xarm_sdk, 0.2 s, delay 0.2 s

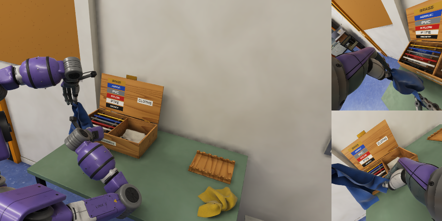R 580 38 177, 44 75 -48, 83 -55 -11, 0, tips 15 40 125, 21 51 126, 4 47 125, -12 47 121. L 595 125 306, 1 2 -100, -53 -85 -2, 0, tips 15 -40 125, 21 -53 125, 4 -51 127, -12 -47 122. Base. Camera -150 -617 787, 83 32 -46, 39 -92 6
right.set_servo_cartesian([580.4, 37.7, 176.8, -167.3, -60.2, 45.0])
right.set_gripper_position(0)
right.move_thumb(15.1, 40.5, 124.7)
right.move_index(21.1, 50.8, 125.8)
right.move_middle(4.0, 47.4, 125.5)
right.move_ring(-12.4, 47.1, 121.5)
left.set_servo_cartesian([595.5, 125.1, 306.4, -178.9, -0.1, -32.0])
left.set_gripper_position(0)
left.move_thumb(14.8, -40.1, 124.6)
left.move_index(21.3, -53.1, 125.0)
left.move_middle(4.3, -50.8, 126.7)
left.move_ring(-12.3, -47.1, 121.8)
base.move(0.0, 0.0, 0.0)

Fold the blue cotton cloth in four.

right.set_servo_cartesian([570.3, 15.9, 196.7, -174.7, -49.9, 58.5])
right.move_thumb(16.3, 54.0, 119.9)
right.move_index(20.5, 41.9, 122.1)
right.move_middle(4.4, 43.7, 123.6)
right.move_ring(-12.4, 47.0, 121.5)
left.set_servo_cartesian([581.4, 122.6, 302.7, -178.8, -0.1, -44.7])
left.move_thumb(15.7, -52.0, 119.8)
left.move_index(20.3, -47.5, 122.6)
left.move_middle(4.2, -46.0, 123.4)
left.move_ring(-12.2, -47.6, 121.7)
base.move(0.0, -0.1, 0.0)
